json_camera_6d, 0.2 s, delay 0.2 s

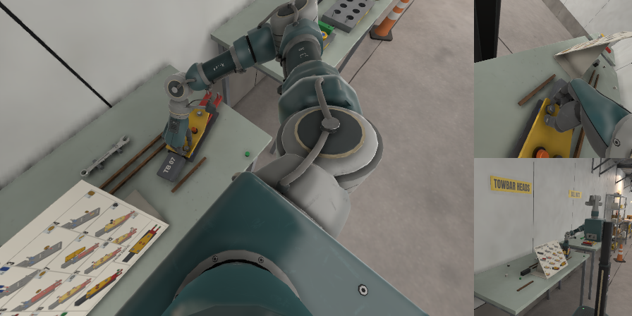R -185 -38 631, 1 36 93, -38 86 -33, 14, tips 15 27 125, 15 67 126, 7 43 70, -10 41 65, -22 39 57. Base. Head -49 69. Camera 639, 0 -36 -93
{"arm": {"position": [-0.185, -0.038, 0.631], "rotation": [0.925, 0.351, -0.144, -0.379, 0.865, -0.329], "gripper": 0.014, "thumb": [0.015, 0.027, 0.125], "index": [0.015, 0.067, 0.126], "middle": [0.007, 0.043, 0.070], "ring": [-0.010, 0.041, 0.065], "little": [-0.022, 0.039, 0.057]}, "base": [0.000, 0.000, 0.000], "head": [-0.859, 1.200]}

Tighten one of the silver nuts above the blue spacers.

{"arm": {"position": [-0.187, -0.038, 0.630], "rotation": [0.890, -0.428, 0.157, 0.456, 0.828, -0.326], "gripper": 0.014, "thumb": [0.015, 0.026, 0.125], "index": [0.015, 0.067, 0.125], "middle": [0.007, 0.043, 0.073], "ring": [-0.010, 0.041, 0.066], "little": [-0.022, 0.039, 0.060]}, "base": [0.000, 0.000, 0.000], "head": [-0.858, 1.200]}
